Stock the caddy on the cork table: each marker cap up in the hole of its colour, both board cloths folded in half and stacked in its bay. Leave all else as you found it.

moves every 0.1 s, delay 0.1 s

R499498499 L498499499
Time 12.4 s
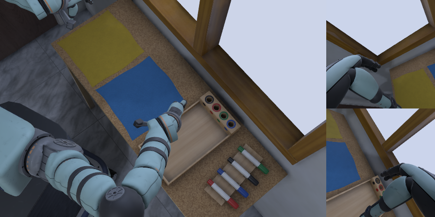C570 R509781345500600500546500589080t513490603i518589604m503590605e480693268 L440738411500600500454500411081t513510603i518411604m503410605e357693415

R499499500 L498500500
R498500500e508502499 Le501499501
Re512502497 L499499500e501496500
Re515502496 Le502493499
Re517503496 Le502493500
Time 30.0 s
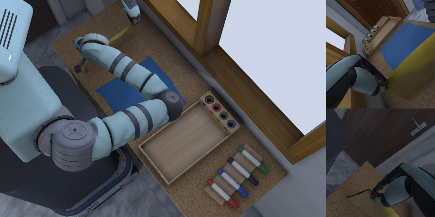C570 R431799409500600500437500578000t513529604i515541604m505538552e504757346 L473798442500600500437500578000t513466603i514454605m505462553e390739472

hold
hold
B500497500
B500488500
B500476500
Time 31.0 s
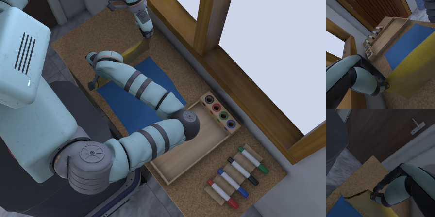C570 R445799392500600500437500578000t513529604i515541604m505538552e518757329 L486798425500600500437500578000t513466603i514454605m505462553e404739455

B500438501
B501441500
B501447500
B500455501
B500465501
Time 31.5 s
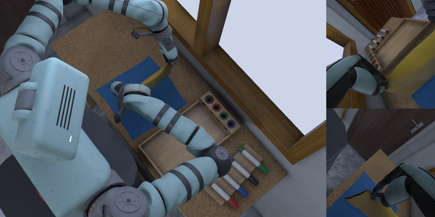C570 R466799367500600500437500578000t513529604i515541604m505538552e538757304 L507798400500600500437500578000t513466603i514454605m505462553e424739430

B500477500
B500489500
L497499503
hold
hold
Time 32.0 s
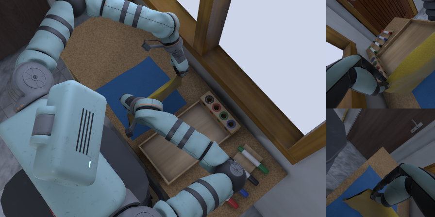C570 R473799358500600500437500578000t513529604i515541604m505538552e545757296 L514798392500600500437500577000t513466603i514454605m505462553e430739422

hold
hold
hold
hold
hold
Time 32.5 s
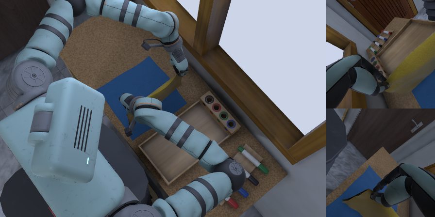C570 R472799358500600500437500578000t513529604i515541604m505538552e545757296 L514798392500600500437500577000t513466603i514454605m505462553e431739422

hold
hold
hold
hold
hold
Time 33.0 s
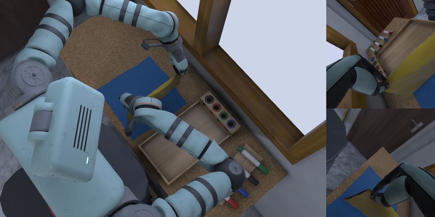C570 R472799359500600500437500578000t513529604i515541604m505538552e545757296 L514798392500600500437500577000t513466603i514454605m505462553e431739422

hold
hold
hold
hold
R505499491 L505499491
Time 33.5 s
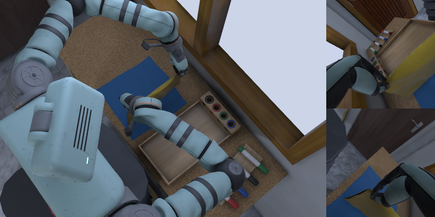C570 R472799359500600500437500578000t513529604i515541604m505538552e545757296 L514798392500600500437500577000t513466603i514454605m505462553e431739422

R511501483 L512501483
R516504477 L517504477
R519507474 L519508474
R520511472 L520512472
R521516471 L521515471
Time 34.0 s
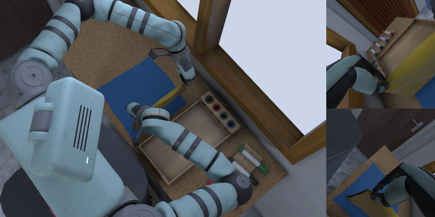C570 R479801350500600501437500578000t513529604i515541604m505538552e551758285 L521801384500600500437500577000t513466603i514454605m505462553e439742419

R521520471 L521519471
R521522471 L521522471
R520523473 L520523472
R519524474 L519524474
R518524475 L519524475e523515475
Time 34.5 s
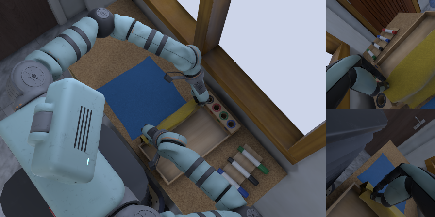C570 R491813335500600501437499578000t513529604i515541604m505538552e555761263 L533813368499600500437500578000t513466603i514454605m505462553e453750409

R517523477 L517523476500501499500e522514474
R516520479 L516520479
R515517480 L514517481
R513514483 L512513483
R511511485 L511509484
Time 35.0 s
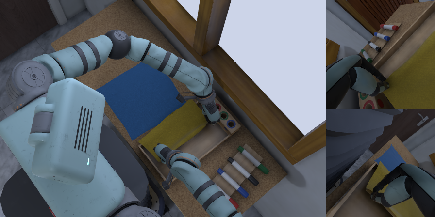C570 R501825322500600501437499578000t513529604i515541604m505538552e555760247 L543825356499600500438500578000t513466603i514454605m505462553e464758395

R509507487 L509506487
R507503490 L506504490
R503501494 L503501494
hold
hold
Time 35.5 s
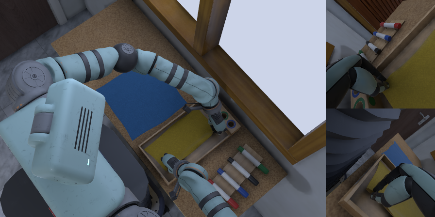C570 R506829316500600500437500578000t513529604i515541604m505538552e555757240 L548830349500600500438500578000t513466603i514454605m505462553e469761387

hold
hold
hold
R498498501 L498498501
L497498502
R498499501
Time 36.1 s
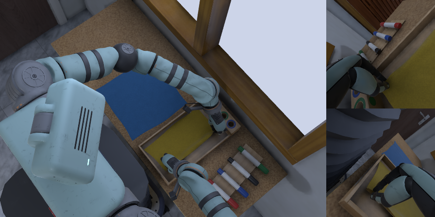C570 R506829316500600500437500578000t513529604i515541604m505538552e555757241 L548829350500600500438500578000t513466603i514454605m505462553e469761387

hold
L499498500
Rt500510497i500493497
Rt500506499i500498499m500500502 Lt501496499i501505498m500500502
Rt499500500i499507501m500500505 Lt500504500i500497500m500500504
Rt500496500i498513501m500499509 Lt500509501i499492501m500502507
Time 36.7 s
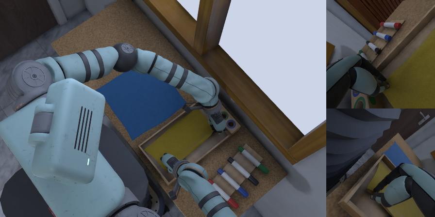C570 R506829316500600500437500578000t513529604i514541604m505538553e555758241 L548829350500600500438500578000t513466603i514454605m505462553e469761387

Rt500494501i498513501 Lt500510501i499491501m500501507
Rt500495501m500499505
Rm500500502 Lt500503500m500499503
Rt500499500i500501500 Li500499500m500500502
R499498500499500499500t500499500i500501500 L499498500499500499500t500502500i500499500
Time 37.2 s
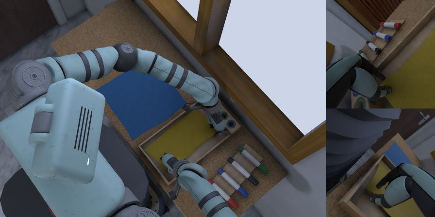C570 R506829316500600500437500578009t513524605i513555605m506536562e555758241 L548829350500600500438500578009t513476604i513445606m505463561e469761387

R499499499494500495500t500498500i500502500 L499499498494500495500t500503500i500498500
R500499498488500491500 L500499497488500491500
R501498498486500489500t500496500i500504500 L501498497486500489500t500504500i500496500
R502497497486500488500t500498500i500502500 L501497497486500489500t500502500i500498500
R503496495486500489500t500495500i500505500 L502496495486499489500t500504500i500495500
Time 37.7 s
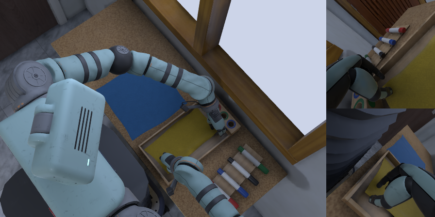C570 R507829315511598486438518576012t513522605i513557605m506537562e556758248 L549829349511598486439518577013t513479604i513443606m505464563e464767387

R504495493487501490500t500498500i500501500 L504496493487499489500t500502500i500498500
R505496492489500491500t500495500i500505500 L505496492489500491500t500505500i500495500
R506496491491500493500t500499500i500501500 L505497490491500493500t500502500i500498500
R507497490494500496500t500495500i500505500 L506497489495500495500t500505500i500495499
R506496490t500499500i500501500 L507495490499500498500t500502500i500499499
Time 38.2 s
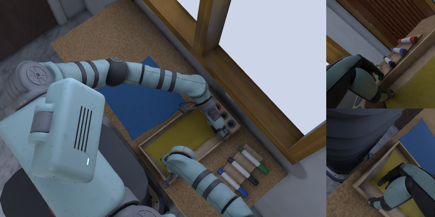C570 R511828311528589465444545570019t512517605i513562605m506537562e558755258 L552828344528589464444545569020t513483604i513438606m505464563e460776381

R504489493502500501500t500494500i500505500 L505488493503500502500t500505500i500495500
R501481498506501504500t501498500i500501500 L501480498506501504500t500503500i500498500
R495476505508501506500t501493500i500506500 L494475505508501505500t500506500i500494500e503478527
R488473513509502507500t500499500i500501500 L488473512509501507500t500502500i500498500
R481475522509502507500t500494500i500506500 L480475522509502508500t500505500i500495500
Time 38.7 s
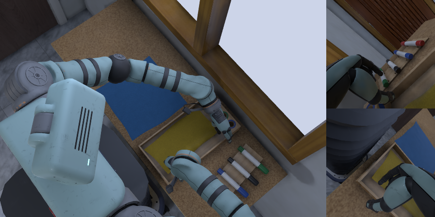C570 R512821309524592470443538572026t513513605i513566606m506537562e560750252 L554821342525592470443539573027t513488604i513433605m505464563e462771385

R475479528509501507500 L474477529509502507500
R470483533509501506500 L471482533508501506500
R468486536508501505500 L469486535507501506500
R467489537506501505500 L468489536506502505500
R467492537506501504500 L467492536506502505500e477483524
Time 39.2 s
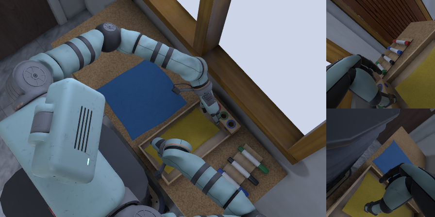C570 R498811325512598485441519579034t513507605i513572606m506537562e559753263 L540811358512598485441519578034t512493604i513428605m505464563e455757404

R466494537506501504500 L467494536505501505500e476484522
R466496536505501504500 L468495536504501504500e474487519
R466497536505501503500 L468496536504501504500
R467498537505501503500e476517534 L468498536504501504500
R469499535505500503500e475516530 L469499534504501503500
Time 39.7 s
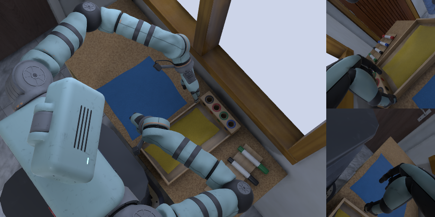C570 R479808346504600494442508581035t513507605i513572606m506537562e549761285 L522808378505600494441507581034t512493604i513428605m505464563e440749416

R470500532504500502500 L471499531504501503500
R473500529503501501500 L474499528
R476500526503501501500 L477500525501500502500
R479500523502500501500 L480500522501500501500
R483501519 L484500518
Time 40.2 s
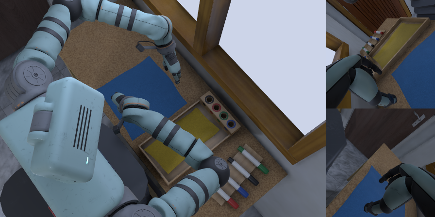C570 R463808364500600499442501582035t513507605i513572606m506537562e535767301 L507808395500600499442501581034t512493604i513428605m505464563e426746421

R491500510 L491500509
R498499502 L497499502
L500498499
hold
hold
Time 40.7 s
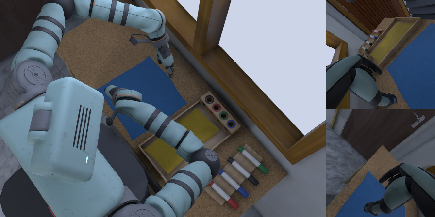C570 R458809369500600500442500581035t513507605i513572606m506537562e531767305 L502809401500600500442500581034t512493604i513428605m505464563e421745422

hold
L500499498
R501499498
hold
hold
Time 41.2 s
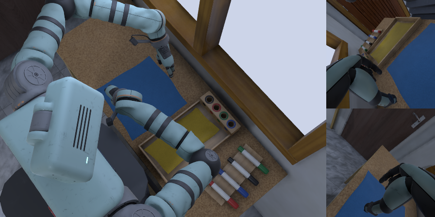C570 R459809369500600500442500581035t513507605i513572606m506537562e531767305 L502809400500600500442500581034t512493604i513428605m505464563e421745422

hold
R500510499 L500509499
R500522500 L499522499
R500528500 L499528499
R500529500 L499529499
